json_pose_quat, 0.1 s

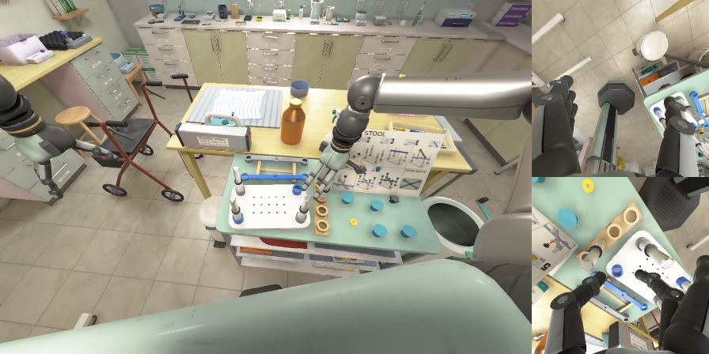R 478 -286 234, -4 5 -100, -60 80 6, 42, tips 0 -30 145, 23 101 130, 0 29 147, -23 102 130. L 516 428 365, -1 0 -100, 65 -76 -1, 126, tips 0 76 145, 23 -74 147, 0 -74 147, -23 -74 147. Base. Camera 128 -12 765, 59 -10 -80, -16 -99 0
{"right": {"position": [0.478, -0.286, 0.234], "rotation": [0.010, 0.314, -0.949, -0.028], "gripper": 0.042, "thumb": [0.000, -0.030, 0.145], "index": [0.023, 0.101, 0.130], "middle": [0.000, 0.029, 0.147], "ring": [-0.023, 0.102, 0.130]}, "left": {"position": [0.516, 0.428, 0.365], "rotation": [0.002, -0.937, -0.349, 0.002], "gripper": 0.126, "thumb": [0.000, 0.076, 0.145], "index": [0.023, -0.074, 0.147], "middle": [0.000, -0.074, 0.147], "ring": [-0.023, -0.074, 0.147]}, "base": [0.000, 0.000, 0.000]}

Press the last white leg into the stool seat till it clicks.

{"right": {"position": [0.502, -0.322, 0.228], "rotation": [0.008, 0.314, -0.949, -0.021], "index": [0.023, 0.102, 0.129], "middle": [0.000, 0.029, 0.146], "ring": [-0.023, 0.102, 0.129]}, "left": {"position": [0.517, 0.428, 0.365]}}
